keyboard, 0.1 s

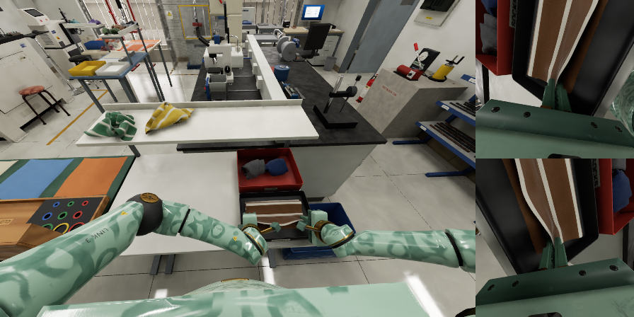R 270 653 252, -13 79 60, 1 -60 80, 3. L 50 652 242, 6 79 61, 6 60 -79, 3. Base. Head -3 48. Camera 689, 0 74 67, 100 0 0

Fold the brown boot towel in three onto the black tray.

R> f1 z2 L> z3
